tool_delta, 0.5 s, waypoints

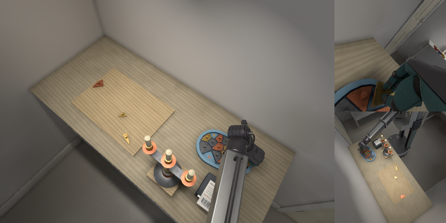R 390 905 265, 0 100 1, 90 0 -44, 6, tips 15 35 122, 24 54 120, 6 57 123, -8 30 72, -17 31 65. Base. Camera 971, 1 87 49, 100 -1 0

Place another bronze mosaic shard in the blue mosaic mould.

R499501504500500500494t500503499i500498500m500498499r500500500l500501501 B500499500
